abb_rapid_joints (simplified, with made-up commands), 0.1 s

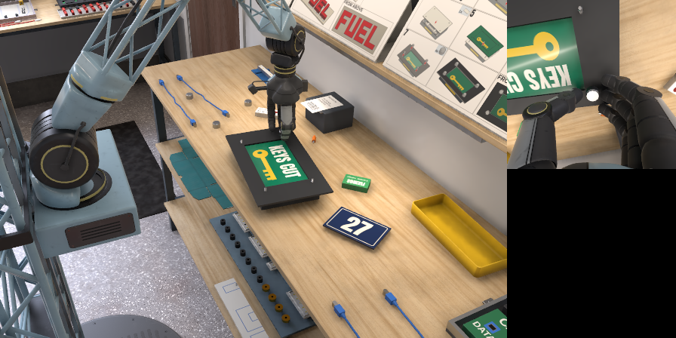R joints 4 35 29 108 -23 43 -37, 656 194 79, 0 1 -100, 28 96 1, 31, tips 0 -28 175, 30 25 178, 0 26 178, -30 25 178. Torso joints 487. Camera 98 -1019 869, 29 77 -57, 93 -37 -2
MoveAbsJ [4.3,34.6,28.6,108.5,-23.0,42.7,-36.5], v10, fine, tool0;
g_MoveTo 31.0;
Set_thumb [0.0,-27.8,175.3];
Set_index [30.3,25.0,178.0];
Set_middle [0.0,26.5,177.9];
Set_ring [-30.3,25.0,177.8];
Set_torso [487.5];

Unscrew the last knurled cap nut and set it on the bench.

MoveAbsJ [-0.7,33.2,22.2,108.6,-17.9,41.6,-16.5], v300, fine, tool0;
g_MoveTo 30.7;
Set_thumb [0.0,-27.2,175.4];
Set_index [30.3,25.8,177.8];
Set_middle [0.0,26.7,177.8];
Set_ring [-30.3,26.0,177.8];
